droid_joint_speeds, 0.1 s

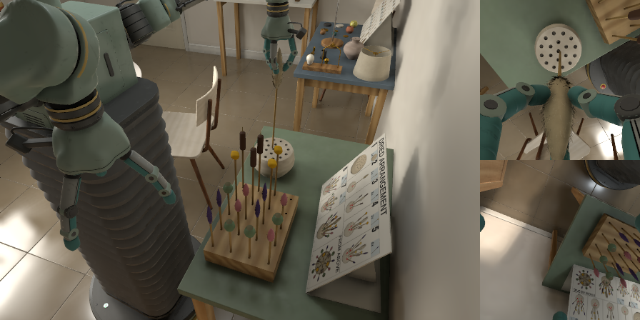R joints 118 53 -92 107 -115 130 99, 431 -281 498, 0 0 -100, 0 100 0, 142, tips 0 -82 147, 71 41 147, -71 41 147. L joints 118 69 -105 109 -114 113 -81, 434 382 418, 7 -5 -100, 10 -99 6, 20, tips 0 17 146, 16 -9 146, -16 -9 146. Torso joints 481. Base. Camera 761 -485 862, -36 66 -66, 89 45 -4

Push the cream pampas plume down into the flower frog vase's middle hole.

[0.00, 0.00, 0.00, 0.00, 0.00, 0.00, 0.00, 0.00, 0.000, 0.000, 0.000, 0.000, 0.000, 0.000, 0.000, 0.000, 0.000, -0.07, 0.02, -0.02, -0.04, -0.01, -0.08, -0.03, 0.96, 0.000, 0.000, 0.000, 0.000, 0.000, 0.000, 0.000, 0.000, 0.000, 0.000, 0.000, 0.000, 0.00]
